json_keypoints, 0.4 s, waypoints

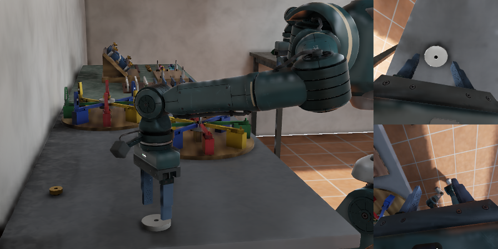R 499 -235 178, 1 0 -100, -46 -89 0, 69. L 97 611 42, 0 0 -100, 99 -13 0, 72. Base. Camera -636 1100 427, 77 -59 -24, -61 -79 0
{"right": {"points": [497.6, -234.8, 297.9, 519.6, -195.7, 178.0, 478.2, -274.6, 177.8]}, "left": {"points": [97.1, 610.9, 161.8, 142.6, 605.0, 41.9, 51.8, 617.3, 41.8]}, "base": [0.0, 0.0, 0.000]}

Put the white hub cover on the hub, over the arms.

{"right": {"points": [497.6, -234.7, 298.0, 519.7, -195.7, 178.1, 478.3, -274.6, 177.9]}, "left": {"points": [98.1, 611.0, 149.8, 143.4, 605.1, 29.8, 52.5, 617.0, 29.9]}, "base": [0.0, -0.1, 0.000]}
